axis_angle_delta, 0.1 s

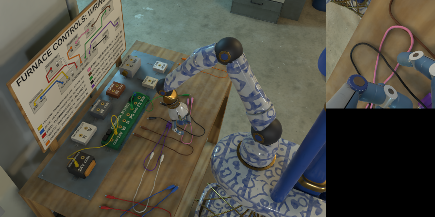R 380 -33 890, -44 -4 -90, 89 9 -44, 48, tips 0 29 102, 29 17 147, -29 17 147. Base. Camera 127 798 2071, 26 -58 -77, -91 -42 1

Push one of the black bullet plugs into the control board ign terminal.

gripper: 4.9; thumb: 0.0 0.0 0.0; index: 0.0 0.0 0.0; middle: 0.0 0.0 0.0
